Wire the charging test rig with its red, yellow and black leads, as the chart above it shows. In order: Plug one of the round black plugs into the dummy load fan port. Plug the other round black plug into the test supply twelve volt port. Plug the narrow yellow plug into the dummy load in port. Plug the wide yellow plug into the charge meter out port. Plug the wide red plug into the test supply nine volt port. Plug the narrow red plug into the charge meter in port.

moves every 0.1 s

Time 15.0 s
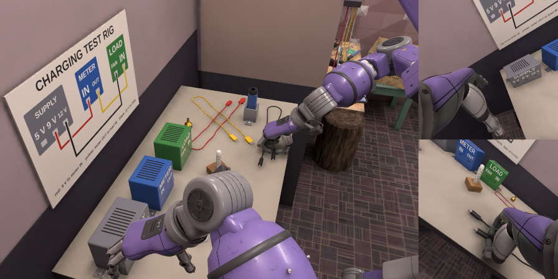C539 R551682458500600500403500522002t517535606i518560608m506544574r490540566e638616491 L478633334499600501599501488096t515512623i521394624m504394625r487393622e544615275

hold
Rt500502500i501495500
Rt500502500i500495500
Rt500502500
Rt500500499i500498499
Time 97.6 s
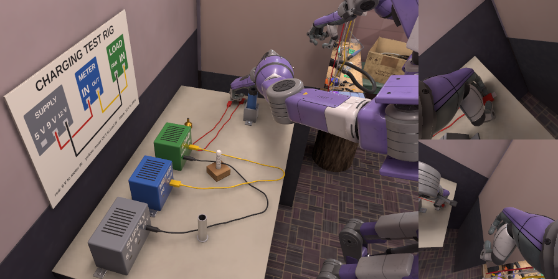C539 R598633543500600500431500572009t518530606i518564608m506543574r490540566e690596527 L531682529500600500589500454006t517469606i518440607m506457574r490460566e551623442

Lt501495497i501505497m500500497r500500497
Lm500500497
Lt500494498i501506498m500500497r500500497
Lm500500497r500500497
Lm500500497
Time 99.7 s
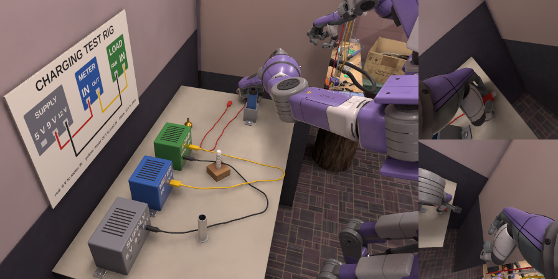C539 R598633543500600500431500572009t518530606i518564608m506543574r490540566e690596527 L538682531500600500589500454005t518468607i518440608m506455563r490458556e554623444

Lt500502500i500498499
Lt500503501i500497500
Lt500504501i499497500
Lt500504500i499495500m500501504r500501504
Lm500501507r500502506
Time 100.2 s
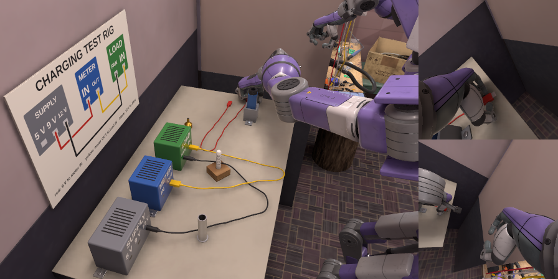C539 R598633543500600500431500572009t518530606i518564608m506543574r490540566e690596527 L538682531500600500589500454012t518473607i517434608m506456565r490458558e554623444

Lm500502507r500502508
Lm500500506
Lm500500504r500500504
Lm500499503
hold
hold
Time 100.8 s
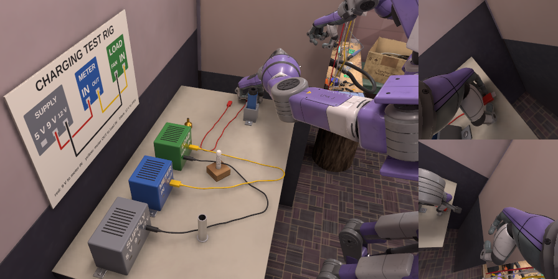C539 R598633543500600500431500572009t518530606i518564608m506543574r490540566e690596527 L538682531500600500589500454014t518474607i517433608m506457573r490460566e554623444

L497500495m500500501
L495500491
L495500490
L496500491
L497501494
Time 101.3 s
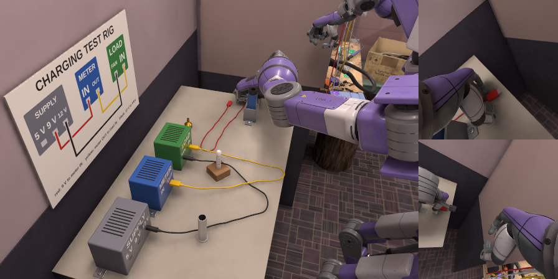C539 R598633543500600500431500572009t518530606i518564608m506543574r490540566e690596527 L536682527500600500589500454014t518474607i517433608m506457574r490460566e550625440

L499502498
hold
Lt499499500
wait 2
Lt500495500i500504501
hold
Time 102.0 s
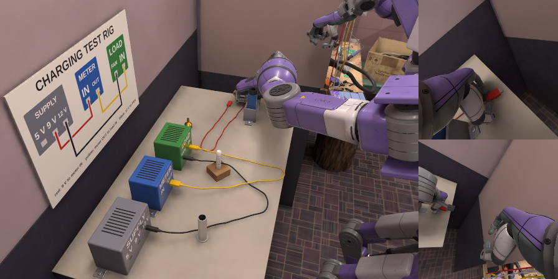C539 R598633543500600500431500572009t518530606i518564608m506543574r490540566e690596527 L536682526500600500589500454010t517471607i517435608m506457574r490460566e549625439

Li501505501
Li500505500
Lt500499500i500505500
Lt500498500i500505500
Lt500497500i500505501
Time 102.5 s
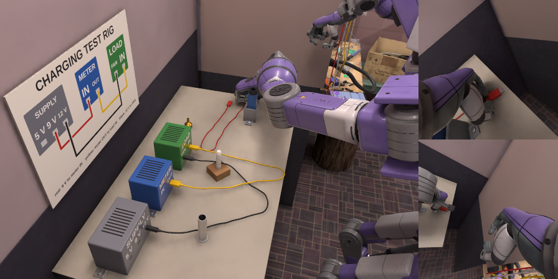C539 R598633543500600500431500572009t518530606i518564608m506543574r490540566e690596527 L536682526500600500589500454003t517467607i518442608m506457574r490460566e549625439

L500501500t500497500
Lt500497500i500505501
Lt501497500i501505500
Lt500497500
Lt500501499i500501499
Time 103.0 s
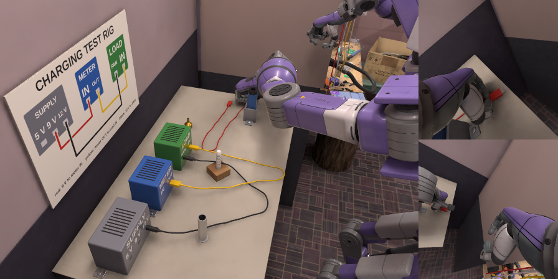C539 R598633543500600500431500572009t518530606i518564608m506543574r490540566e690596527 L536682526500600500589500454000t517464607i519447608m506457574r490460566e549625439

Lt500498498i500503498m500500499
R500500500 Lt501495497i501506497m500500497r500500497
Lt501493497i501507497
Lt501494497i501506497m500500497r500500497
Lt501496498i501504498m500500497r500500497
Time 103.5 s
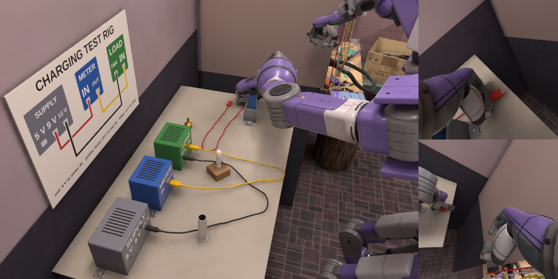C539 R598633543500600500431500572009t518530606i518564608m506543574r490540566e690596527 L536682526500600500589500454000t517464606i519449607m507456571r490460562e549625439

Lm500500497
Lm500500497r500499498
hold
hold
L500493500
L498484499
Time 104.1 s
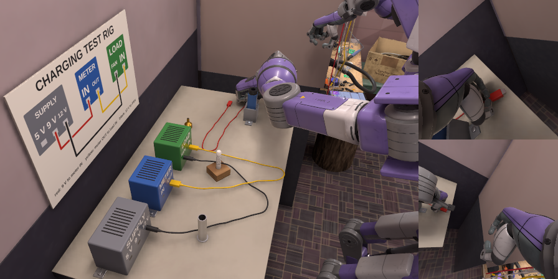C539 R598633543500600500431500572009t518530606i518564608m506543574r490540566e690596527 L536681526500600500589500454000t518464606i520449607m507456567r490459560e549625439

L491471496
L484462491e478475491
L477457487e474470487
L473456484e475473484
L471459481500498499500
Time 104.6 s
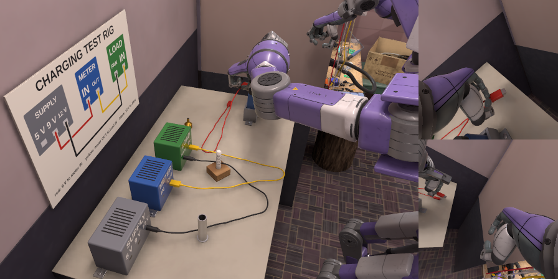C539 R598633543500600500431500572009t518530606i518564608m506543574r490540566e690596527 L527662521500600500589500454000t518464606i520449608m507456567r490459560e538613433

L468463477500496499500
L465468473499495500500
L464471470499493500500
L463472469500493500500e482485476
L465474468500493500500e484486476
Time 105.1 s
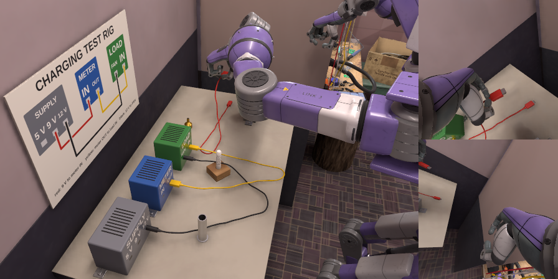C539 R598633543500600500431500572009t518530606i518564608m506543574r490540566e690596527 L508644505500600500593500463000t518464606i520449608m507456567r490459560e527605421

L466477465500491500500e485489474
L468482460499490500500e485491470
L473489454499488500500e485494465
L479494451500486500500
L481498448500485500500
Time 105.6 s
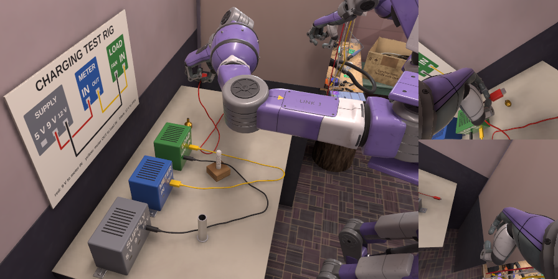C539 R598633543500600500431500572009t518530606i518564608m506543574r490540566e690596527 L493636483500600501599500483000t518464606i520449607m507456567r490459560e519601403

L482499448499485499500
L482500448499484499500
L482500447499484500500e495498463
L483500448499485500500
L483499447499485500500
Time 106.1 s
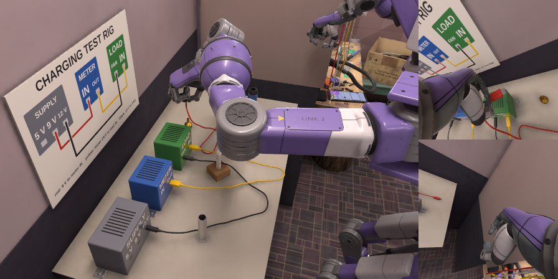C539 R598633543500600500431500572009t518530606i518564608m506543574r490540566e690596527 L484635454500600500599500511000t518464606i520449607m507456567r490459560e516602383

L482499447500485499500
L482500448500485499500
L484500449499485500500
L486501447499485500500e506497466
L490502447499484500500e508498465
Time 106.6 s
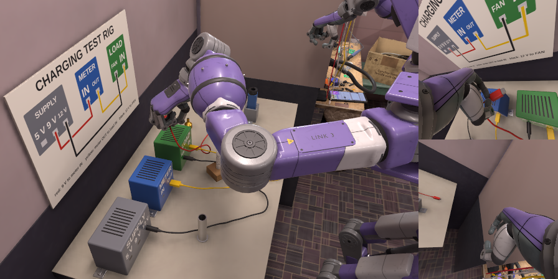C539 R598633543500600500431500572009t518530606i518564608m506543574r490540566e690596526 L475635425500600501592500539000t518464606i520449607m507456567r490459560e518603363

L494503445500483500500e509498467
L498505446500483500500
L499505446499483500500
L500506446499482499500t500497499i500503499m500499499r500500499
L501507447500483499500
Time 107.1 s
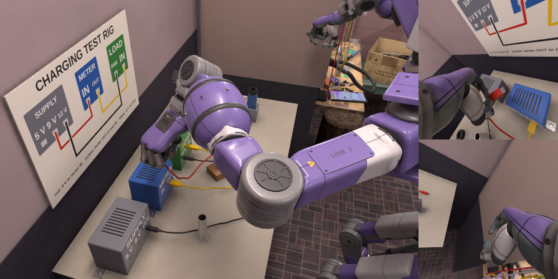C539 R598633543500600500431500572009t518530606i518564608m506543574r490540566e690596527 L474638396500600500575500566000t518464606i519449608m507456567r490459560e525602345

L501507446500483500500
L501510446499482500500
L501520455499481500500
L501532465500481500500
L501544478500483500500t501496499
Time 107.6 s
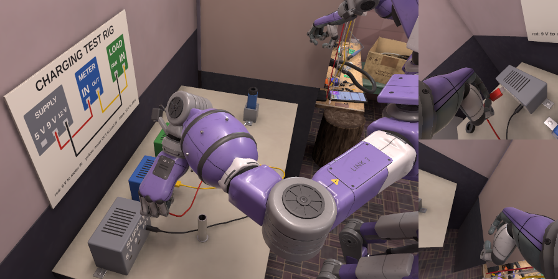C539 R598633543500600500431500572009t518530606i518564608m506543574r490540566e690596527 L475647370500600501548499588000t517464606i519449608m507455566r490459559e533603332

L501550489499485500500
L501553494499485500500e494510509
L501547496500487500500t500496498i501504498r500499500
L500534497500490500500t500495497i501505497m500500499r500499499
L501522498500494500500t500494497i501506496m500500498r500499498
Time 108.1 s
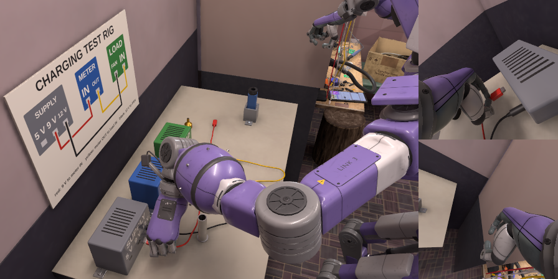C539 R598633543500600500431500572009t518530606i518564608m506543574r490540566e690596527 L476672366500600500525500597000t518463607i519449608m507455566r490458559e531608336

L501510499500497500500m500500497
Lr500499498
hold
hold
hold
L499499501496502500500
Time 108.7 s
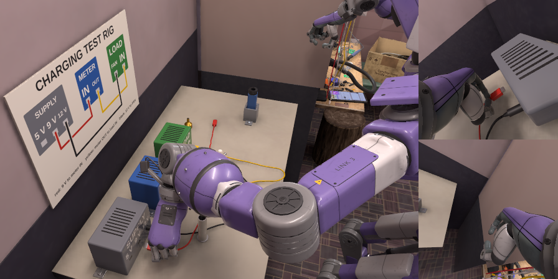C539 R598633543500600500431500572009t518530606i518564608m506543574r490540566e690596527 L476675366500600500522500598000t518463607i519449608m507455563r490457556e531609337

L498499502491503500500
L497499502489504500500
L498499502489504500500
L498499501490504500500
L498499502490504500500
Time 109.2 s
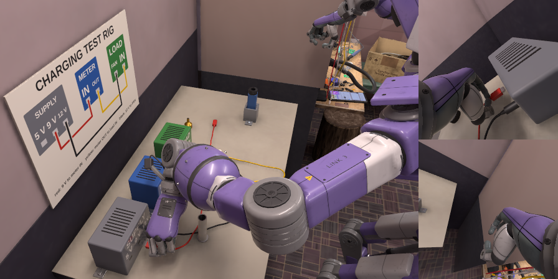C539 R598633543500600500431500572009t518530606i518564608m506543574r490540566e690596527 L475674366500598482529517594000t518463607i519449608m507455563r490457556e528612342

L496499502
L494500502
L494500502
L495500502
L496500501
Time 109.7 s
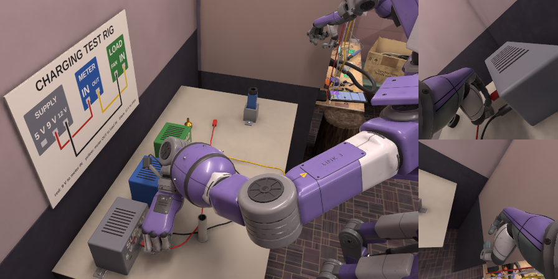C539 R598633543500600500431500572009t518530606i518564608m506543574r490540566e690596527 L472674367500597477531522593000t517463607i519449608m507455563r490457556e526613345

L496500501
L494500503t501493497i501507496
L492499504t502492496i502507495
L491499504500500500500t502492496i502508495
L491500505
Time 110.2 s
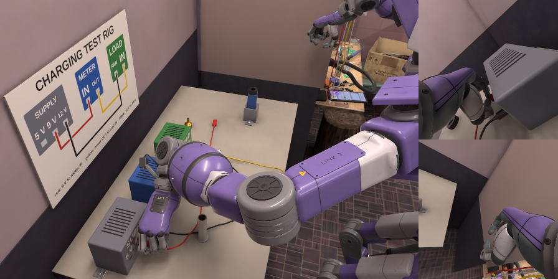C539 R598633543500600500431500572009t518530606i518564608m506543574r490540566e690596527 L470673366500597476530523593000t517463607i523448609m507455563r490457556e525613347

hold
hold
hold
hold
L494501506506502498500t501493496i497508495
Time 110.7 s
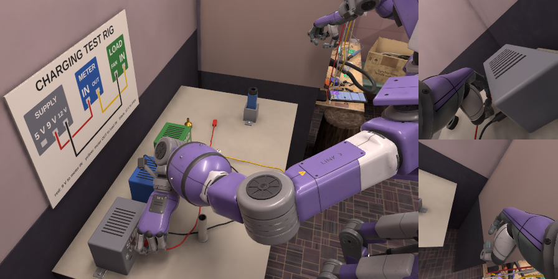C539 R598633543500600500431500572009t518530606i518564608m506543574r490540566e690596527 L470673366501597477529522593000t517463607i523448609m507455563r490457556e525613347

L496501505511502496500t501496497i497503496m500500503r500501503
L498501503512502496500t501502499i497495498m500500506r500501505
L500501501510501497500t501506501i498490499m499499508r500503508
L499500501506500498500t501507502i499490500m499500506r500502507
L499500500t500505501i498491501m500501505
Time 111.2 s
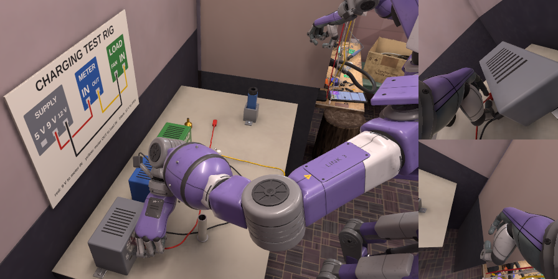C539 R598633543500600500431500572009t518530606i518564608m506543574r490540566e690596527 L470674368505600493531505595006t518468607i519438608m506455572r490460565e527611343

Lt500501499i499496500m500500502r500500502
Lt500500499i499500500m500500502
Li500502500m500500501
hold
L501496499t500501500i500500499
L503490499i500499500
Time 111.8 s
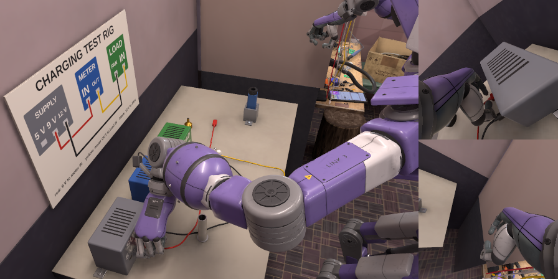C539 R598633543500600500431500572009t518530606i518564608m506543574r490540566e690596527 L470673368505600493531505595007t518469606i518437608m506456574r490460566e527611343

L506480503500502500500t500501500
L508470510500504500500
L510466521500506500500
L511467533501509500500e495490507
L513477543501512500500e492491513
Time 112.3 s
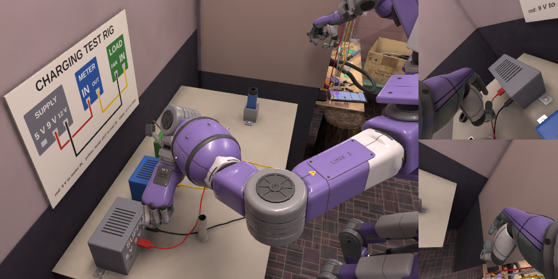C539 R598633543500600500431500572009t518530606i518564608m506543574r490540566e690596527 L475657379504600494542504591008t518469606i518436608m506456574r490460566e527607342

L514488548501514500500e490493518
L515497550501515499500e489498523
L515499552501516500500e489501526
L515500552501516500500e489498528
L515500552501515500500e489491531
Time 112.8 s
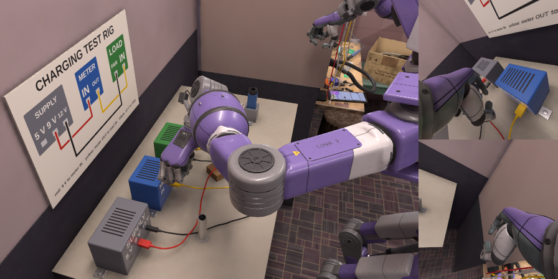C539 R598633543500600500431500572009t518530606i518564608m506543574r490540566e690596527 L483655407502600494566503575008t518469606i518436608m506456574r490460566e521605355

L515500551501515500500e490484533
L516500552502516500500e492480533
L515500551502515500500e494484534
L515500550501515500500e495493537
L515501552501515500500e497498537
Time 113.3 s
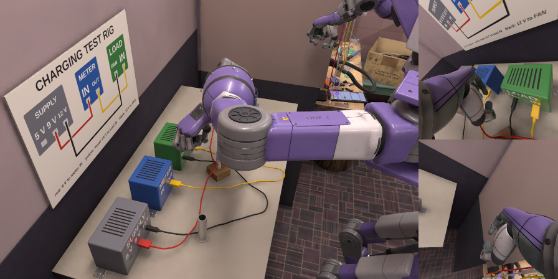C539 R598634543500600500431500572009t518530606i518564608m506543574r490540566e690596527 L491656435500600495585503553008t518469606i518436608m506456574r490460566e516598374

L515499551502515499500e499498535
L515499551502516499500
L515501550501515500500
L515499551502515500500
L515500550502515500500e507499535
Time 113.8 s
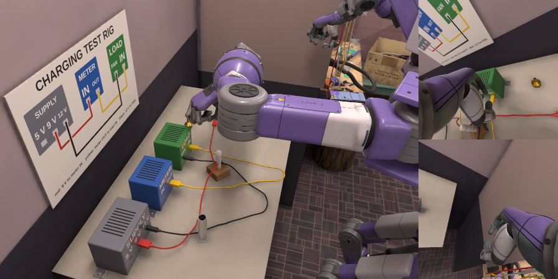C539 R598633543500600500431500572009t518530606i518564608m506543574r490540566e690596527 L499655463500600498596501526008t518469606i518436608m506456574r490460566e517598394

L514504550502515500500e509500535
L514511549502515500500e510505533
L513522543501513499500e511514531
L510531535501511500500e511522526
L507532525501508500500
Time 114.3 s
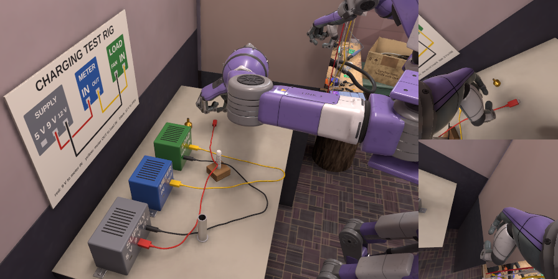C539 R598633543500600500431500572009t518530606i518564608m506543574r490540566e690595527 L505665486500600499600500503008t518469606i518436608m506456574r490460566e523603412

L504524515501504500500
L503514508501502500500
hold
hold
hold
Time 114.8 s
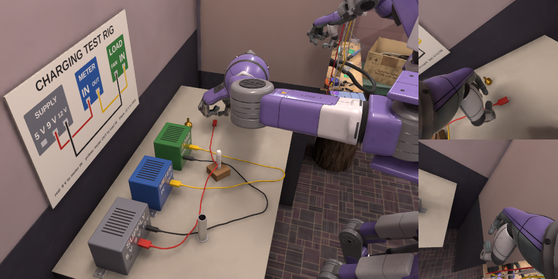C539 R598633543500600500431500572009t518530606i518564608m506543574r490540566e690596526 L506670489500600499600500500008t518469606i518436608m506456574r490460566e524607415

hold
hold
L499507500
L498514500501501500500
L498522500
L498525500
